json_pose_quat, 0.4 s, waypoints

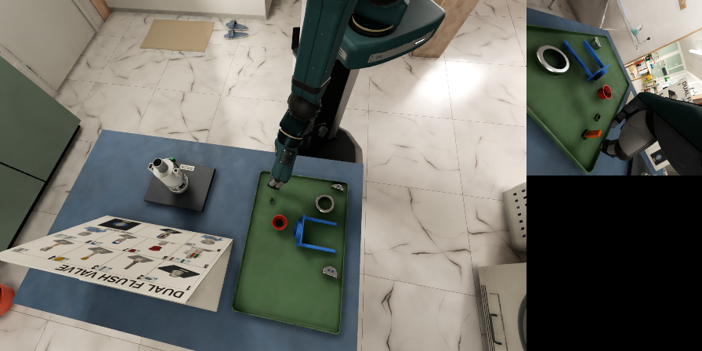R 302 -426 924, -20 -29 -94, 82 -57 0, 15, tips 15 26 124, 15 68 125, 6 44 74. Base. Camera 562 -524 1582, -39 10 -91, 41 91 -7
{"arm": {"position": [0.302, -0.426, 0.924], "rotation": [0.084, 0.872, 0.456, -0.159], "gripper": 0.015, "thumb": [0.015, 0.026, 0.124], "index": [0.015, 0.068, 0.125], "middle": [0.006, 0.044, 0.074]}, "base": [0.000, 0.000, 0.000]}

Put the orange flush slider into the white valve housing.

{"arm": {"position": [0.303, -0.426, 0.899], "rotation": [0.081, 0.873, 0.455, -0.157], "gripper": 0.014}}
